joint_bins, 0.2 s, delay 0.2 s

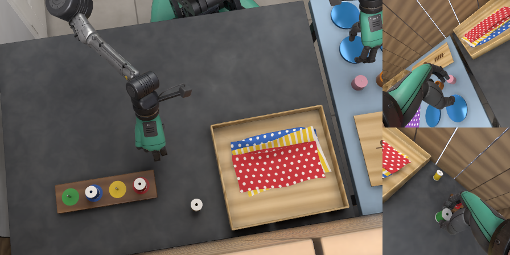R joints 16 62 -2 107 43 -73 38, 520 -433 70, 0 0 -100, 94 -35 0, 24, tips 15 26 124, 24 65 126, 6 65 125, -9 41 58, -21 40 53. L joints 65 53 -53 114 50 -78 42, 541 173 124, -1 0 -100, -99 17 1, 46, tips 15 -16 124, 24 -77 125, 6 -77 125, -10 -40 66, -21 -39 59. Torso joints 220. Base. Camera 793 -482 1327, -21 12 -97, 46 89 1

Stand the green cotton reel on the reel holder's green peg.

132 132 133 109 134 130 118 24 128 129 128 128 127 128 128 128 128 128 128 128 128 129 127 128 128 128 128 128 128 128 123 128 128 128 128 128 128 128 128 128 128 128 128 128 128 128 128 128 128 128
